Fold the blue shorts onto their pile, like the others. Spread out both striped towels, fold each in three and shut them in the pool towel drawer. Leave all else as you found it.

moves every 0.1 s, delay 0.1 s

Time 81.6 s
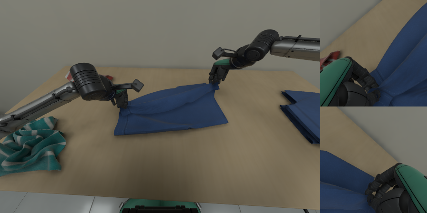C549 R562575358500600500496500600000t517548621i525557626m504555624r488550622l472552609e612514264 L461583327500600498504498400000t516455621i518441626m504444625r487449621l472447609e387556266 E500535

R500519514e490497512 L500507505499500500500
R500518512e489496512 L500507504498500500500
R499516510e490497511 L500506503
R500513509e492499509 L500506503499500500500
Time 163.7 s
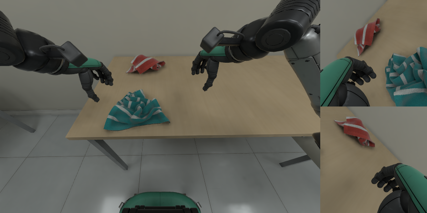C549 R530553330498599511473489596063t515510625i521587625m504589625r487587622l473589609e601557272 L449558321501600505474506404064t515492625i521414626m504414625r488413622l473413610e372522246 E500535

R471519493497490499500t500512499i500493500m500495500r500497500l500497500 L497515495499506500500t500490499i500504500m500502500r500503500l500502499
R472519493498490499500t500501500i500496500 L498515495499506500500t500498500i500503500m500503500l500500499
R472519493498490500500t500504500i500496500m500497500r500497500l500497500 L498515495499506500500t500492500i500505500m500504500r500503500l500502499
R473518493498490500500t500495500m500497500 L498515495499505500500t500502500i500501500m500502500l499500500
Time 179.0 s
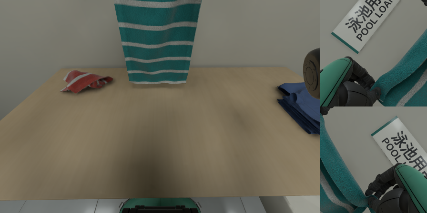C549 R524476369501577564458442570000t514545622i524557626m503561627r487550622l473552609e577520292 L466476369500577564462559429000t520452620i515438626m503445624r488449622l472447609e399496274 E500535

R504506519 L503507518
R503507519 L503507518
R503507518 L503507518
R503508516 L503508517e508500506
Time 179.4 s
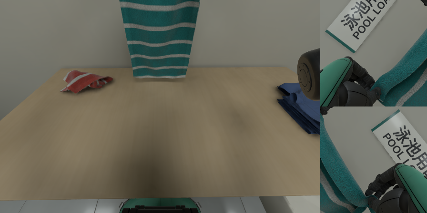C549 R525479376501577564458442570000t514545622i524557626m503561627r487550622l473552609e576520293 L467479376500577564462559429000t520452620i515438626m503445624r488449622l472447609e402497277 E500535

R503508514 L503508515
R503508512 L502508513
R502508511 L502509511m501508496
R501509508 L501509508
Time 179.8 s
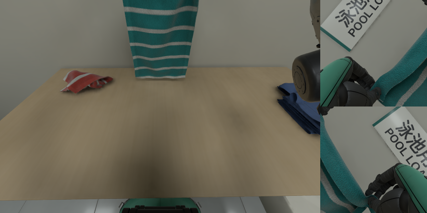C549 R527482382501577564458442570000t514545622i524557626m503561627r487550622l473552609e575522293 L469483383500577564462559429000t520452620i515438626m503445624r488449622l472447609e405497279 E500535

R501509505 L500509505
R501508502 L500509502
R500508500 L500509499500500499500
R500509497 L500509498
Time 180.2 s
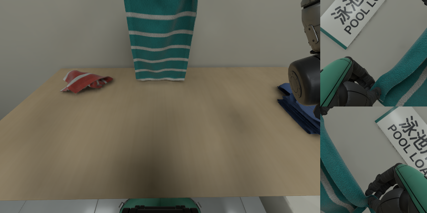C549 R527486384501577564458442570000t514545622i524557626m503561627r487550622l473552609e575524293 L469487385500576564462560429000t520452620i515438626m503445624r488449622l472447609e406499280 E500535

R500511496 L500510496
R500511495499500500500 L500511495
R500512495 L500511494499500500500
R500511494499500500500 L500512494
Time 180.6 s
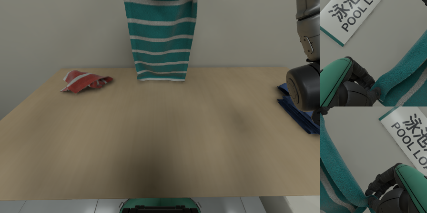C549 R527491383501577564458442570000t514545622i524557626m503561627r487550622l473552609e577528293 L469492383501577564463560429000t520452620i515438626m503445624r488449622l472447609e403501280 E500535

R500512493 L500512494499500500500
R500512492499500500500 L500513492
R501513490498500500500 L501513490498500500500e492501494
R500513487498500500500 L500513488
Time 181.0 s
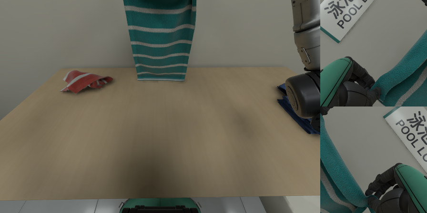C549 R527497379501578563458443571000t514545622i524557626m503561627r487550622l473552609e580533291 L469498380501578563462558428000t520452620i515438626m503445624r488449622l472447609e399503278 E500535

R500514485498500500500 L500512485498500500500
R500514482498500500500e512509494 L500515482497500500500
R500515480497500500500e513508493 L500515480497500500500
R500515478497500500500 L500515479497500500500
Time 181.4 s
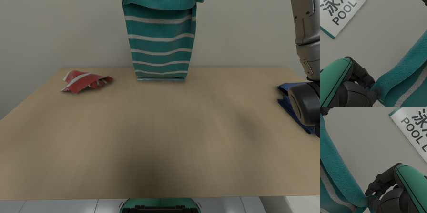C549 R527503373501579561458445572000t514545622i524557626m503561627r487550622l473552609e584536290 L469504374501580560463556426000t520452620i515438626m503445624r488449622l472447609e396504276 E500535

R500515478496500500500 L500515477497500501500
R500515477496500500500 L500515477496500501500
R500516477496500500500 L500515477496500500500
R500516477496500500500 L500516477496500500500
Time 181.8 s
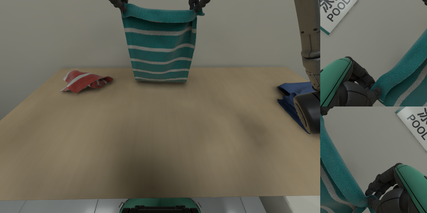C549 R527510364501582557458449575000t514545622i524557626m503561627r487550622l473552609e588541287 L469510364500582557462553424000t520452620i515438626m503446624r488449622l472447609e391507272 E500535

R501516478496500500500 L500516478496500500500
R500516478496500500500 L500516479496500500500e491503491
R500516479496500500500 L500517479496500500500e492500490
R500517478496500500500 L500517478496500500500e493503492
